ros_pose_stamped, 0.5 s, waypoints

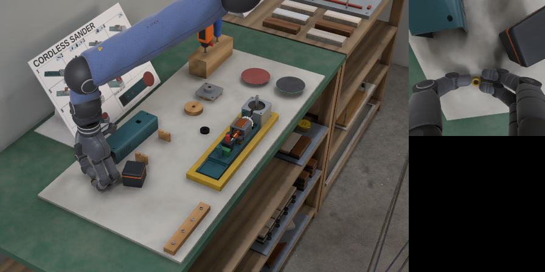R 966 42 17, 1 0 -100, -83 56 0, 15, tips 0 -21 159, 15 18 160, -15 16 160. Base. Camera 438 1167 1158, 15 -76 -63, -98 -19 0
pose: {position: {x: 0.9662, y: 0.0423, z: 0.0166}, orientation: {x: -0.470, y: 0.882, z: -0.001, w: 0.004}}
gripper: {position: 0.0152}
thumb: {thumb_x: 0.0000, thumb_y: -0.0207, thumb_z: 0.1586}
index: {index_x: 0.0152, index_y: 0.0183, index_z: 0.1596}
middle: {middle_x: -0.0152, middle_y: 0.0156, middle_z: 0.1600}
base: {forward: 0.0000, left: 0.0000, turn_left: 0.000}

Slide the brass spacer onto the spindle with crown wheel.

pose: {position: {x: 0.9662, y: 0.0423, z: 0.0165}, orientation: {x: -0.471, y: 0.882, z: -0.001, w: -0.001}}
gripper: {position: 0.0101}
thumb: {thumb_x: 0.0000, thumb_y: -0.0194, thumb_z: 0.1585}
index: {index_x: 0.0152, index_y: 0.0108, index_z: 0.1596}
middle: {middle_x: -0.0152, middle_y: 0.0134, middle_z: 0.1600}
base: {forward: -0.0001, left: -0.0001, turn_left: -0.001}
